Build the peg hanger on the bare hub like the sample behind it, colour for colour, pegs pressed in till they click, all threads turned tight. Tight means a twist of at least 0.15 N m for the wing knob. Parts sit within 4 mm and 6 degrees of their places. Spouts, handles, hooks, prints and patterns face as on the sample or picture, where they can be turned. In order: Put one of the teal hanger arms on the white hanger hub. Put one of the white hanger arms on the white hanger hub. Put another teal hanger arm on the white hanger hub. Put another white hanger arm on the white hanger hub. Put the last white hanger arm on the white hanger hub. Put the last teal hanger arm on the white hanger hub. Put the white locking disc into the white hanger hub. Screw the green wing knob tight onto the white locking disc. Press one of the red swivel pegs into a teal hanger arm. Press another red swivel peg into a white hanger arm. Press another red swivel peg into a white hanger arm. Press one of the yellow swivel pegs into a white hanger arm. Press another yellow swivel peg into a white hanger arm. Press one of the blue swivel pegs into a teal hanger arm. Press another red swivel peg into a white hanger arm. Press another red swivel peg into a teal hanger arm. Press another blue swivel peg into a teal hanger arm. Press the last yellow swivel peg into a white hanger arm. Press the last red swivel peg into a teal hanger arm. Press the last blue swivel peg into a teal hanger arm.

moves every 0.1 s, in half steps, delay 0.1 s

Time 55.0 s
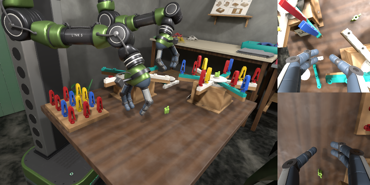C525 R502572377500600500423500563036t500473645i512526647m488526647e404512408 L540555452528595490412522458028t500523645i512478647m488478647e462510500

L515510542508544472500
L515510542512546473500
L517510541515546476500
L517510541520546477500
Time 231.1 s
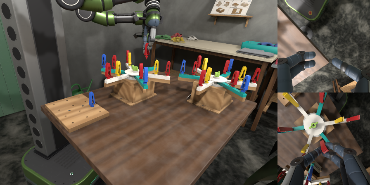C525 R515534452493600506479493598000t500491644i512513647m488502644e435487431 L516560533500600500499500600038t500528630i512473631m488474631e430500509

R518562527t500507498i500486495m500499500
R506540511
hold
hold
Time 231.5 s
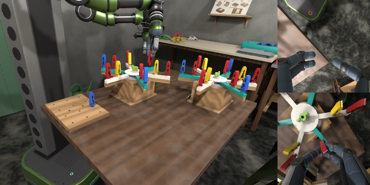C525 R519543457493600506480493598000t500490645i512512647m488502644e441483435 L516560533500600500499500600038t500528630i512473631m488474631e430500509

hold
hold
R494502499500498500500
R492504500500498502500
R492508500
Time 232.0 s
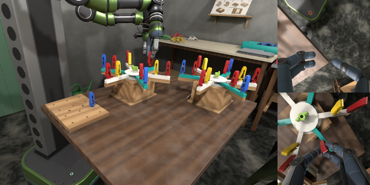C525 R519544457493600506479493598000t500490645i512512647m488502644e441483435 L516560533500600500499500600038t500528630i512473631m488474631e430500509

R494510499
R496512499
R496512499
hold
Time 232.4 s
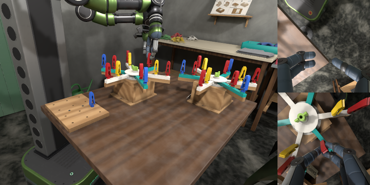C525 R518545457492600506479492597000t500490645i512512647m488502644e440483435 L516560533500600500499500600038t500528630i512473631m488474631e430500509

hold
hold
R498506498t500511495i500484492m500497498
R497508497t500523487i500474486m500487493
R495512497t500534476i500465478m500478486
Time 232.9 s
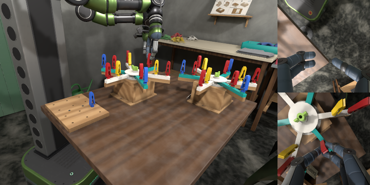C525 R518546457492600506479492597000t500491645i512512647m488501644e441483435 L516560533500600500499500600038t500528630i512473631m488474631e430500509

R495516495t500533476i500464478m500479486
R493522495t500532477i500463477
R493526495t500530479
R493528495t500530480
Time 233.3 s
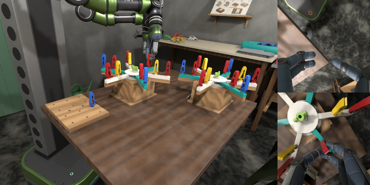C525 R518547457492599507479492597000t500494642i512513647m488495641e441483435 L516560533500600500499500600038t500528630i512473631m488474631e430500509

R493528495
hold
Rt500532476i500465481m500484489
hold
hold
